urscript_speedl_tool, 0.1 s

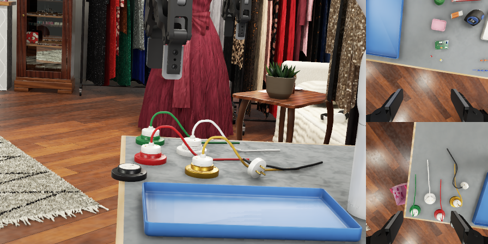R 130 82 1474, 0 100 0, 25 0 -97, 85. L -18 81 715, 0 100 0, 25 0 -97, 85. Camera 380, 1 21 98, 100 -7 0

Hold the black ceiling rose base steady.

speedl(in_tool([-0.057, 0.042, 0.030, 0.01, 0.00, 0.09]), a=5) # right
rq_move(0) # right
speedl(in_tool([0.000, 0.000, 0.000, 0.00, 0.00, 0.00]), a=5) # left
rq_move(0) # left
